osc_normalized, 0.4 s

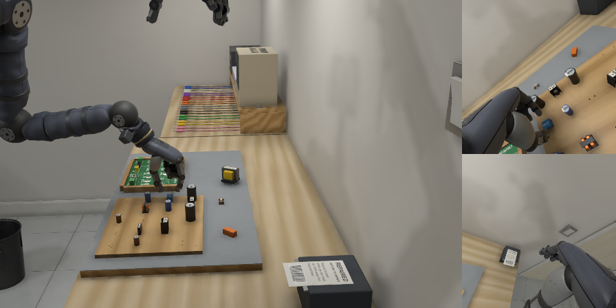R 591 12 528, 0 0 -100, 100 0 0, 96, tips 15 -12 123, 21 106 124, 4 106 125, -13 107 122, -28 104 102. L 393 352 67, 0 0 -100, -95 -31 0, 15, tips 15 -26 124, 15 -68 125, 6 -44 74, -10 -40 66, -21 -39 59. Camera 878 -752 585, -26 91 -34, 96 27 -2

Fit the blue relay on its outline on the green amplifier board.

[0.000, 0.000, 0.000, 0.000, 0.000, 0.000, -1.00, 0.000, 0.000, 0.000, 0.000, 0.000, 0.000, 0.000, 0.000, 0.000, 0.000, 0.000, 0.000, 0.000, 0.000, 0.000, 0.002, 0.003, -0.064, 0.000, 0.000, 0.000, 0.70, 0.000, 0.000, 0.000, 0.000, 0.000, 0.000, 0.000, 0.000, 0.000, 0.000, 0.000, 0.000, 0.000, 0.000, 0.000]
